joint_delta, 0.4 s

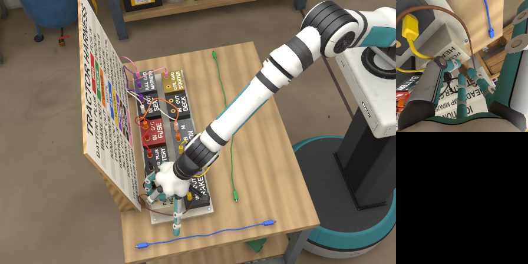R joints -21 53 74 -30 23 46, 810 237 92, 56 0 -83, 83 -1 56, 20, tips 0 -17 146, 113 -36 129, 11 15 147, -11 15 147, -109 -35 132. Torso joints 745. Base. Camera 731 747 1171, -6 -55 -84, -98 18 -5

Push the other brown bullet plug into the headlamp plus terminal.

R510533403667645334487t500499501i499500500m485498494r515498495l496499496
